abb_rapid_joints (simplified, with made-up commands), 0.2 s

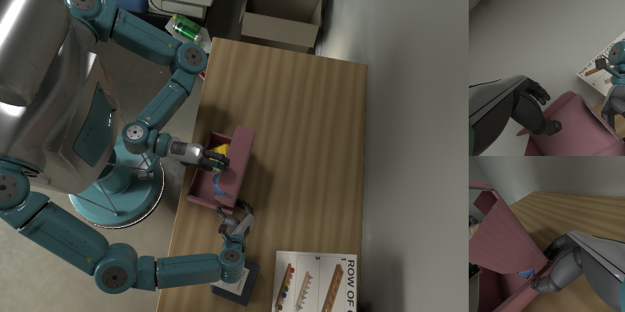R joints 69 26 -59 50 108 -72 0, 566 -117 867, -58 55 -60, 80 52 -30, 56, tips 15 11 124, 21 81 125, 4 82 125. L joints 75 4 -90 116 -22 -109 82, 502 -51 1036, 77 -1 -64, -64 0 -77, 49, tips 15 -15 125, 21 -79 125, 4 -79 125. Torso joints 274. Base. Camera 532 -299 1919, 1 31 -95, 98 21 8
T_ROB_R: MoveAbsJ [69.1,26.0,-59.5,49.8,107.9,-71.8,-0.3], v10, fine, tool0;
T_ROB_R: g_MoveTo 55.5;
T_ROB_R: Set_thumb [15.1,11.1,124.3];
T_ROB_R: Set_index [21.2,80.9,125.4];
T_ROB_R: Set_middle [4.1,82.4,125.0];
T_ROB_L: MoveAbsJ [75.2,4.5,-89.8,115.6,-22.1,-109.3,82.3], v10, fine, tool0;
T_ROB_L: g_MoveTo 49.4;
T_ROB_L: Set_thumb [14.6,-14.5,124.7];
T_ROB_L: Set_index [20.5,-79.4,125.1];
T_ROB_L: Set_middle [4.4,-78.5,125.5];
Set_torso [273.8];
Set_base [0.0,0.0,0.0];

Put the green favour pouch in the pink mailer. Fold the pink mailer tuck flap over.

T_ROB_R: MoveAbsJ [69.1,26.0,-59.5,49.7,107.9,-71.8,-0.4], v10, fine, tool0;
T_ROB_R: g_MoveTo 55.0;
T_ROB_R: Set_thumb [15.1,11.5,124.3];
T_ROB_R: Set_index [21.2,81.8,125.4];
T_ROB_R: Set_middle [4.1,81.9,125.0];
T_ROB_L: MoveAbsJ [77.7,3.2,-80.1,115.6,-8.6,-110.1,76.9], v200, fine, tool0;
T_ROB_L: g_MoveTo 49.9;
T_ROB_L: Set_thumb [14.7,-14.9,124.4];
T_ROB_L: Set_index [20.5,-79.6,125.3];
T_ROB_L: Set_middle [4.3,-78.9,125.8];
Set_base [0.1,0.0,0.0];
